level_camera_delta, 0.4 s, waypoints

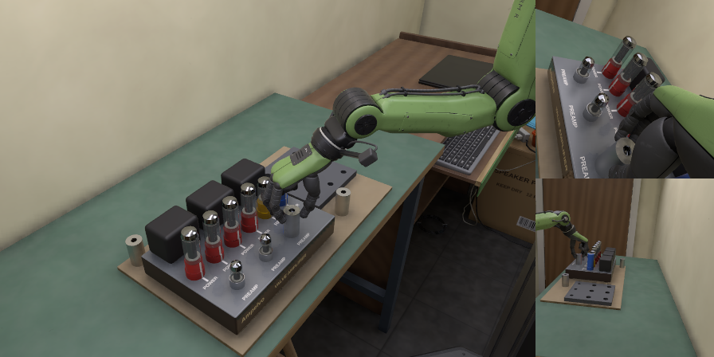R 37 539 645, -3 100 1, -99 -3 -15, 27, tips 14 24 124, 24 66 125, 6 67 125, -10 44 55. Base. Camera 653, -1 58 81, 100 1 0

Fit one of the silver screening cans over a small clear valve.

R502484501500500500515t500494500i500509500m500509500r500497507 B500500500
